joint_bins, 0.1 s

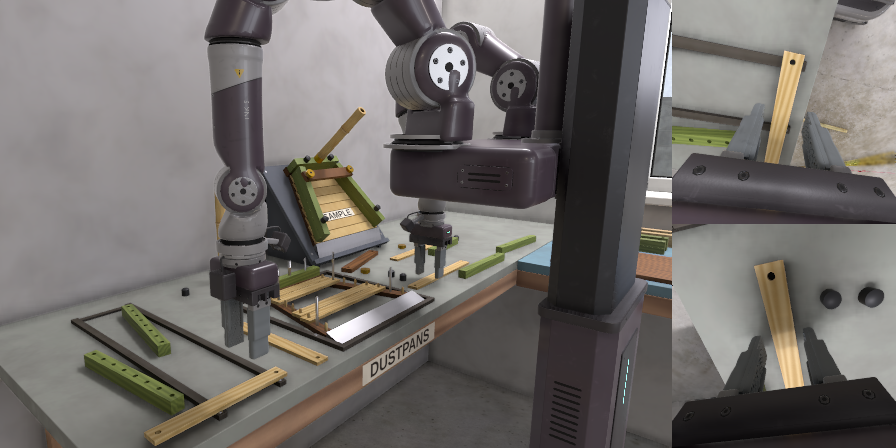R joints 5 54 40 109 -1 -22 85, 271 -205 27, -1 0 -100, 100 1 -1, 44. L joints 59 30 56 93 0 1 31, 207 429 84, 0 0 -100, -100 0 0, 45. Torso joints 823. Base. Camera -307 820 388, 64 -74 -20, -75 -66 0

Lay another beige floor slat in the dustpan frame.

129 130 128 126 128 128 127 120 128 128 128 128 128 128 128 123 128 128 128 128
